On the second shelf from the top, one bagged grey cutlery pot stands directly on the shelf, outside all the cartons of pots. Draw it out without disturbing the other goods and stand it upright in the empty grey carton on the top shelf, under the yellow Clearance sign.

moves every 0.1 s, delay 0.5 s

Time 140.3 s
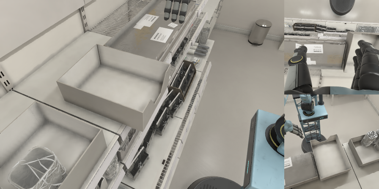C547 R539588452501600499458500409152t500408676i530590678m500590678r470590678e617518367

hold
R499502495502500500500t500503500i500497500m500497500r500497500
R497505488505501499500t500507500i500493500m500493500r500493500
R494508477508502499500t500510500i500490500m500490500r500490500
R490512467512502499500t500510499i500490499m500490499r500490499
R489515458515502499500t500509499i500490499m500490499r500490499
R488517451517501500500t500507500i500490500m500490500r500490500
R488518447518500502500t500507500i500490500m500490500r500490500
R488518445518498504500t500507500i500489500m500489500r500489500
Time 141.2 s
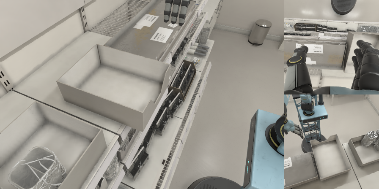C547 R538589450501600504457504410148t500413677i530584679m500584679r470584679e618518364

R489517444517497506500t500507500i500489500m500489500r500489500
R490516444515495508500t500508499i500489500m500489500r500489500
R491516444513493509500t500508499i500495500m500495500r500495500
R491516444511492510500t500509500i500496500m500496500r500496500
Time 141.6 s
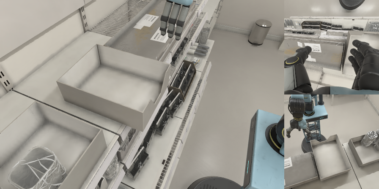C547 R533595433502597524455523414125t500423676i530571678m500571678r470571678e625515351

R491516445510491511500t500509500
R492516445508490512500t500505501i500494500m500494500r500494500
R492517445506489512500t500499500i500499500m500499500r500499500
R492517446504489512500t500501500e525507478
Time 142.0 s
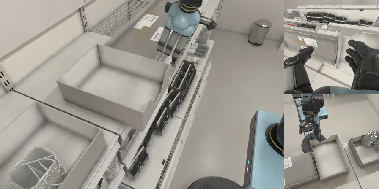C547 R529602411492588546456539419103t500432676i530558678m500558678r470558678e637515338

R492516451503490511500t500503500i500499500m500499500r500499500e520505487
R492514457501491509500i500501500m500501500r500501500e516503500
R493513462500491508500e512501509
R492515461500491508500e508500507
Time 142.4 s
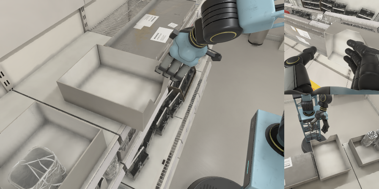C547 R525608389473578556460544419091t500440676i530554678m500554678r470554678e650516328

R491518454499490508500e504500502
R489520449499490508500e497499505
R489522449498490507500e491497507
R488524451498490506500e483496506
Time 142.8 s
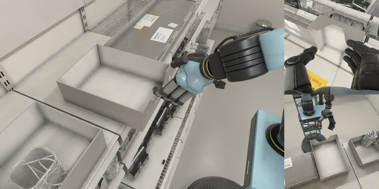C547 R521614370455571555464542416089t500441676i530554678m500554678r470554678e658518323

R487525452497490506500
R487527454497492505500
R487528459498494504500
R486528467498495503500
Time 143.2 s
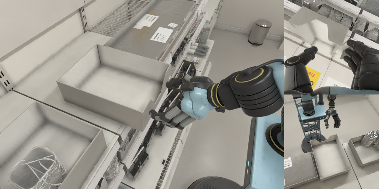C547 R517621351441565548471538412090t500442676i530555678m500555678r470555678e659518325

R486527473498496502500
R488525477498497502500
R489524478498497502500e441503525
R488526480e440507518
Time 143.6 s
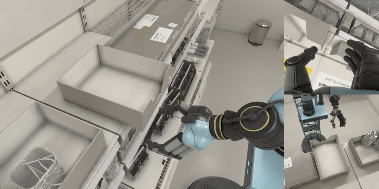C547 R512631331431561539478534408090t500442676i530555678m500555678r470555678e650517327

R487529481499498502500e438511512
R486532483499499502500e437515508
R485534490499500502500e440518502
R485537497498502502500e444519494
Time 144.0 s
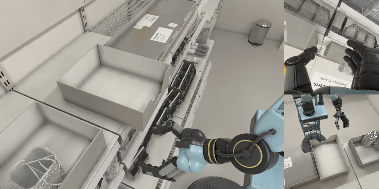C547 R507642320428560534481531407090t500442676i530555678m500555678r470555678e627515337

R485540502498503503500e448521486
R484543505498503503500e450523479
R482545509498503504500e451526477
R482547516497505505500e447531485
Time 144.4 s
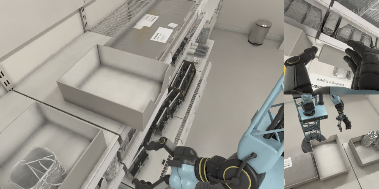C547 R502654313426559532482529406090t500442676i530555678m500555678r470555678e602519343

R482548522496506505500e444536496
R483546528495506506500
R485542530494506507500
R489535528494505507500
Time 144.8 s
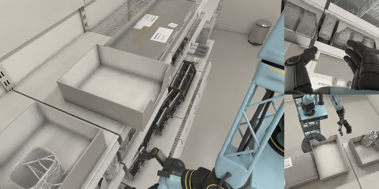C547 R495670314425557534478526406090t500442676i530555678m500555678r470555678e580528338

R491528523495504506500
R493519517496503504500
R496513511
R498506505499500501500
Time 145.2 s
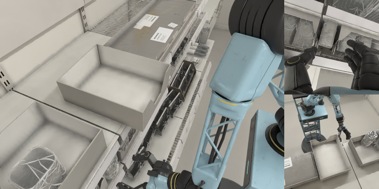C547 R488689322424553536468518407090t500442676i530555678m500555678r470555678e558542335

hold
hold
hold
hold
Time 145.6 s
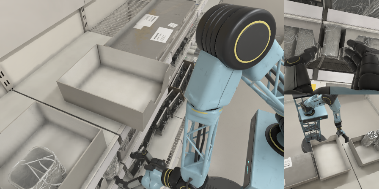C547 R484700330422550537462510408090t500442676i530555678m500555678r470555678e545553339

R492498503
R483496506
R476496509
R475497510
R475499511
R476499511
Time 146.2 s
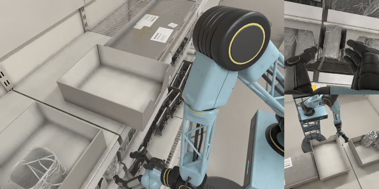C547 R484701331422550537462509408090t500442676i530555678m500555678r470555678e543555340

R480500510
R484500508
R491500504
hold
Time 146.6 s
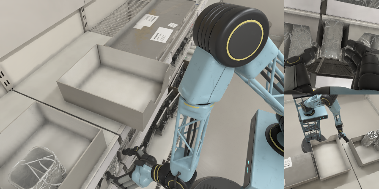C547 R475699334422550537462509408090t500442676i530555678m500555678r470555678e544555343

hold
hold
hold
Ri500498500m500498500r500498500
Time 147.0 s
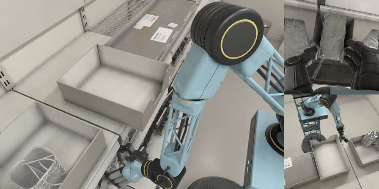C547 R467700338422550537462509408090t500442676i530555678m500555678r470555678e543556346

Rt500504499i500495500m500495500r500495500
Rt500508499i500491500m500491500r500491500
Rt500510500i500489500m500489500r500489500
Rt500512500i500495500m500499500r500495500
Rt500499500i500495500m500501500r500501500
Rt500503500i500499500m500498500r500498500
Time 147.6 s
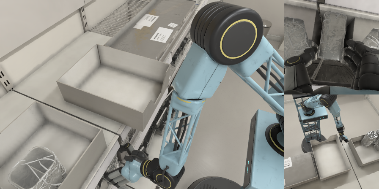C547 R466699338422550537462509408089t500442676i530555678m500555678r470555678e543556346

Rt500508499i500496499m500493499r500494499
Rt500515498i500494499m500491499r500491499
Rt500515498i500493499m500491499
R501499500t500515499r500491500
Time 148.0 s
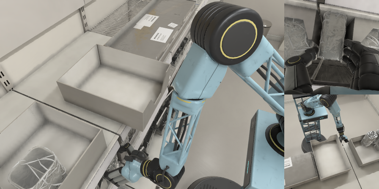C547 R467699338422550537462509408080t500447676i530546678m500550678r470548678e543556346

R502495499
R503492499
R503493499r500491499
hold
R500499500
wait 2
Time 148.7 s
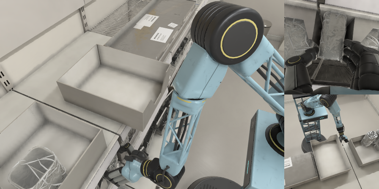C547 R467699338422550537462509408078t500448676i530545678m500549678r470548678e543555346

hold
R507499496
R517499492
R528499486
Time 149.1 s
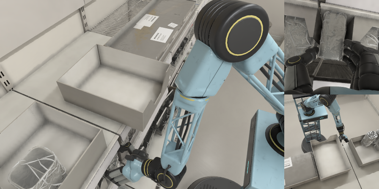C547 R467697338422550537462509408078t500448676i530545678m500549678r470548678e545554346

R536499483
R543498480
R549498477
R551496474500503500500
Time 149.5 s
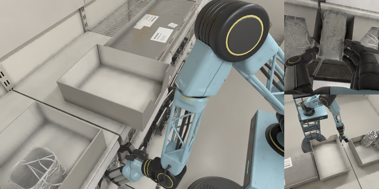C547 R468697338422550537462509408078t500448676i530545678m500549678r470548678e545553346

R550491473500506500500
R545480474501508500500
R539469478501509500500
R529457486500508500500
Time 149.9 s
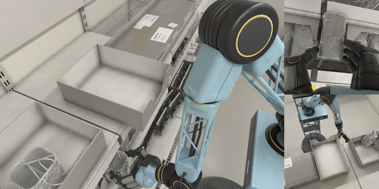C547 R482697331422550537463509408078t500448676i530545678m500549678r470548678e547551341

R519450494500507500500
R511448500
R506450502500503500500
R504451504
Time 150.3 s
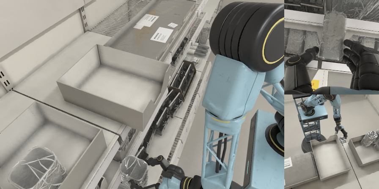C547 R501693321424550541457509410078t500448676i530545678m500549678r470548678e551548331

R504452505
R504453505
R504453504
R504453504
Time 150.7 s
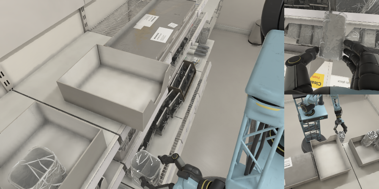C547 R510674317427550547450509414078t500448676i530545678m500549678r470548678e571533330

R504452504
R504451505
R504449505
R505446506
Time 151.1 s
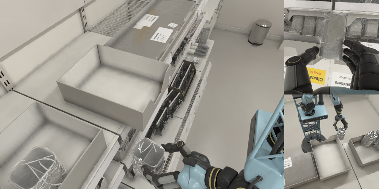C547 R512655319428550548449509415078t500448676i530545678m500549678r470548678e597521334

R505443507e564501504
R503442509e557504505
R499444513e548505505
R494447521e538505504
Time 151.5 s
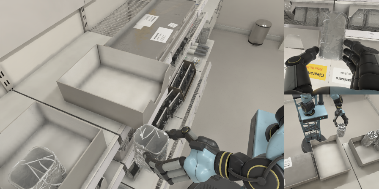C547 R514636321428550548449509415078t500448676i530545678m500549678r470548678e624515336

R489453528
R483461537500502501500
R477472543
R472483546500502501500
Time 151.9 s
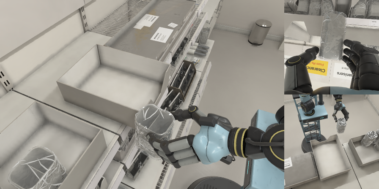C547 R515614323428550548449509415078t500448676i530545678m500549678r470548678e649516338

R470492548501502501500
R469500549501503501500
R469505548
R468507547500502500500
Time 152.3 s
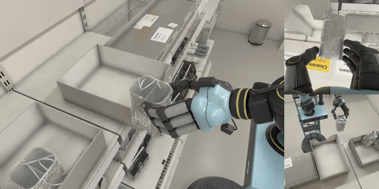C547 R511595334429550549448509415078t500448676i530545678m500549678r470548678e661517339

R469508548501502500500
R468508548501503501500
R468510548
R468510547500502501500
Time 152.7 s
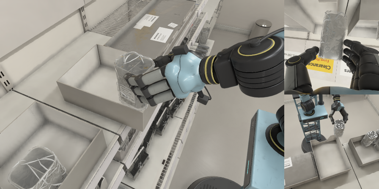C547 R499591353430550551445509417078t500448676i530545678m500549678r470548678e655516339

R469513546
R469518545500502501500
R471526541
R474536534
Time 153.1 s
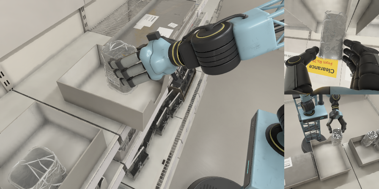C547 R487593372432550553443509418078t500448676i530545678m500549678r470548678e641515340

R479544526
R486550516
R492552507
R496547501
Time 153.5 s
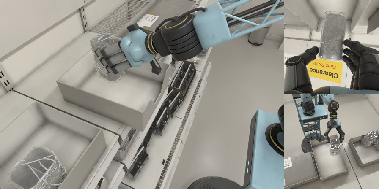C547 R474598391433550555441509420078t500448676i530545678m500549678r470548678e625515344

R497537500
R498527500
R499519500
R500513499
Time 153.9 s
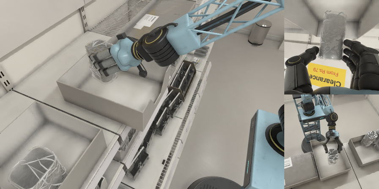C547 R465614403434550556440509420078t500448676i530545678m500549678r470548678e609518349

R500509500
hold
hold
R501502500500500499500t500514499i500495500m500492500r500492499
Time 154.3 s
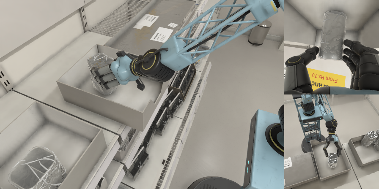C547 R464630404433550555440509420078t500448676i530545678m500549678r470548678e598521352

Rt500506500i500498500m500496500r500496500
Rt500499500i500501500m500500499r500500501
R500501501m500501500r500501500
Rt500499500i500501500
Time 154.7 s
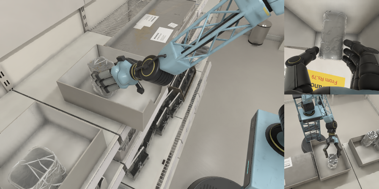C547 R463634403433550555440509420078t500448676i530545678m500549678r470548678e595522353

Rt500499500i500501500m500501500r500501499
Rt500498500i500502500m500502500r500502500
Rt500495500i500506500m500504500r500506500
R500500500t500496500i500508500r500505500
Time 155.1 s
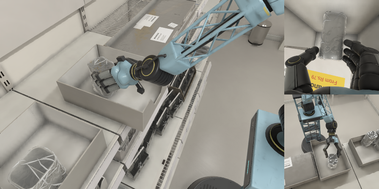C547 R464634403434550555440509420080t500446676i530545678m500550678r470549679e595522353

Rt500498500m500502500
Rt500501500r500501500
R501494499t500499500i500503500m500502500r500502500
R503486498t500500499i500502500m500501500r500501500
R506475496t500496500i500505500m500504500r500504500
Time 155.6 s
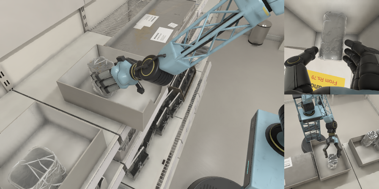C547 R463634403434550555440509420087t500443676i530549678m500553678r470553679e595522353

R509468493t500499500i500501500m500501500r500501500
R515463487t500497500i500503500m500504500r500503499
R521462482t500499500i500501500m500501500r500500499
R527463477t500496500i500504500m500504500r500504500
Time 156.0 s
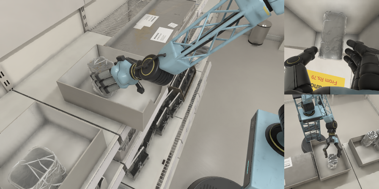C547 R464633403434550555440509420089t500442676i530555678m500555678r470555678e596522353

R530465476t500500501i500500501m500499500r500500501
R527469477t500497500i500503500m500503500r500503500
R523475480t500501500i500499500m500501500r500499500
R517482485t500496500i500503500m500504500r500504500
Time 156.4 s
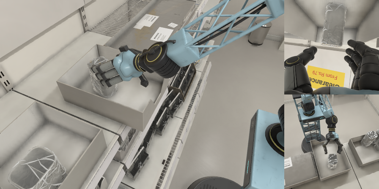C547 R468620400433550555440509420094t500440676i530558678m500558678r470558678e606518350

R512487490t500495500i500505500m500505500r500505500
R507493495
hold
R500500500i500501500
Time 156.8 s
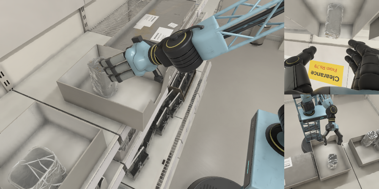C547 R479607390433550555441509420098t500438676i530560678m500559678r470560678e625515344

hold
hold
hold
hold
